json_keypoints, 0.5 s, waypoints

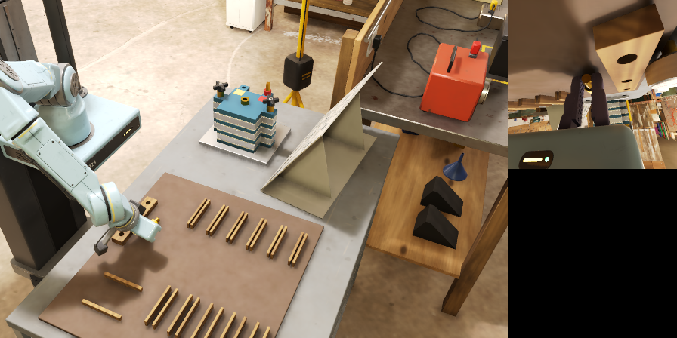R 479 -219 28, 7 49 -87, -99 14 0, 11. Base. Camera 1027 -869 962, -28 69 -66, 91 40 4
{"arm": {"points": [470.2, -278.5, 131.8, 494.6, -221.5, 27.8, 463.5, -217.1, 27.7]}, "base": [0.0, 0.0, 0.000]}

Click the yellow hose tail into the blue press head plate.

{"arm": {"points": [470.8, -274.4, 155.9, 490.5, -217.0, 51.8, 469.8, -213.8, 51.8]}, "base": [-0.1, 0.4, 0.000]}
